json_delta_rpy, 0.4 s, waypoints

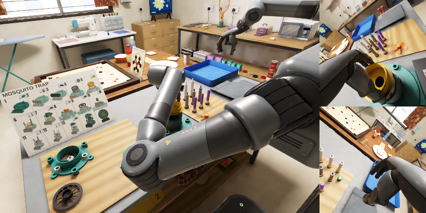R 550 -300 303, 0 0 -100, 100 0 0, 56, tips 16 10 123, 27 83 124, 6 83 125, -13 40 66. L 502 129 146, 0 0 -100, -49 87 0, 85, tips 17 6 124, 28 -95 125, 6 -97 125, -17 -91 121. Base. Camera -22 574 598, 68 -48 -55, -60 -80 -4

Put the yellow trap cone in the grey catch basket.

{"right": {"position": {"x": 0.0, "y": -0.5, "z": 0.0}, "thumb": {"thumb_x": 0.0, "thumb_y": 0.1, "thumb_z": 0.0}, "index": {"index_x": 0.3, "index_y": 1.0, "index_z": 0.0}, "middle": {"middle_x": 0.0, "middle_y": 1.0, "middle_z": 0.0}, "ring": {"ring_x": -0.3, "ring_y": 0.8, "ring_z": -0.8}}, "left": {"position": {"x": 0.0, "y": -1.3, "z": -4.9}, "rotation": {"roll": 1.0, "pitch": -1.3, "yaw": 0.0}, "grip": 0.73, "thumb": {"thumb_x": 0.1, "thumb_y": -4.8, "thumb_z": 1.0}, "index": {"index_x": 0.0, "index_y": 2.1, "index_z": 1.0}, "middle": {"middle_x": 0.0, "middle_y": 2.9, "middle_z": 0.1}, "ring": {"ring_x": -0.5, "ring_y": -0.6, "ring_z": 0.0}}}
